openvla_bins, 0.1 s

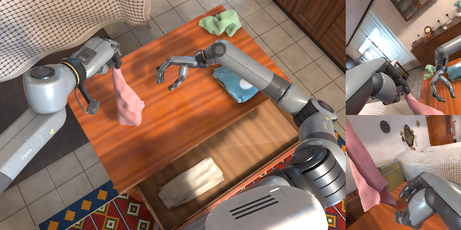R -24 -111 997, -50 81 30, -83 -55 10, 29, tips 17 25 123, 26 71 125, 6 71 124, -15 72 121. L -147 -132 729, 19 3 98, -46 88 7, 0, tips 11 -53 118, 23 -43 121, 6 -61 127, -13 -48 121. Base. Camera 1834, -1 -36 -93

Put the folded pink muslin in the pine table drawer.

126 128 127 124 126 129 83 128 127 129 128 130 128 128 128 128 128 128 128 129 128 127 128 131 133 0 128 128 128 128 128 128 128 128 128 128 128 128 128 128 128
